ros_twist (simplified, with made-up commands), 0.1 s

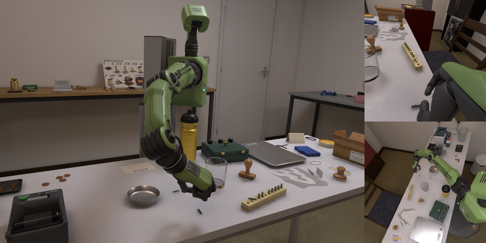R 255 -653 809, -11 40 -91, 99 16 -5, 4, tips 18 33 106, 18 61 108, 7 43 74, -10 40 66. Base. Camera 403 -1352 1196, -27 93 -24, 96 28 4

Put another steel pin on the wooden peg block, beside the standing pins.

twist: {linear: {x: 0.003, y: -0.002, z: -0.112}, angular: {x: 0.00, y: 0.00, z: 0.00}}
gripper: {position: 0.004}
thumb: {thumb_x: 0.000, thumb_y: 0.000, thumb_z: 0.000}
index: {index_x: 0.000, index_y: 0.000, index_z: 0.000}
middle: {middle_x: 0.000, middle_y: 0.000, middle_z: 0.000}
ring: {ring_x: 0.000, ring_y: 0.000, ring_z: 0.000}
cmd_vel: {linear: {x: 0.000, y: 0.000}, angular: {z: 0.00}}
